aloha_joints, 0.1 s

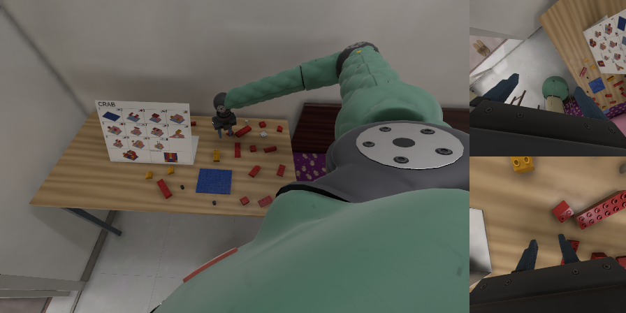R joints 65 63 -97 99 72 -63 60, 684 -444 777, 0 0 -100, -32 -95 0, 41. L joints 109 57 -95 107 103 -98 50, 733 322 1315, 0 0 -100, 0 -100 0, 110. Torso joints 803. Head -39 54. Camera 120 -47 1551, 44 -37 -82, -63 -78 0
[1.898, 1.002, -1.650, 1.868, 1.792, -1.704, 0.874, 1.00, 1.127, 1.095, -1.696, 1.726, 1.254, -1.093, 1.050, 0.38, 0.803, -0.683, 0.949]

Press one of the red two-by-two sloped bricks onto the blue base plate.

[1.898, 1.002, -1.650, 1.868, 1.792, -1.704, 0.874, 1.00, 1.131, 1.096, -1.695, 1.721, 1.261, -1.095, 1.019, 0.38, 0.803, -0.681, 0.949]
